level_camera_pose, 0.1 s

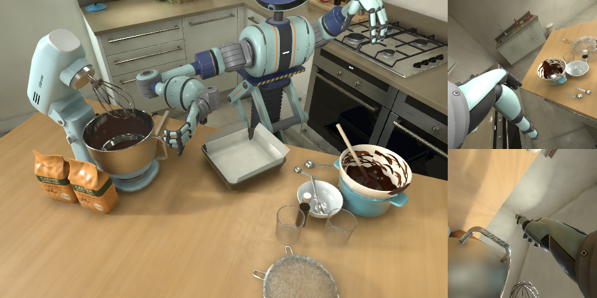R -201 572 715, -94 -1 -34, 34 -1 -94, 0, tips 64 95 80, 23 80 105, 4 84 111, -14 79 106. L 404 384 951, 0 100 0, -54 0 84, 96, tips 15 12 123, 21 -106 124, 4 -106 125, -13 -107 122. Camera 780, -2 66 75, 100 3 0
R450643429406499466534499406000t500500500i500500500m500500500r500500500 L601596488500600500446500584096t500500500i500500500m500500500r500500500

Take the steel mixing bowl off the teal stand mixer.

R449644429406499466534499406000
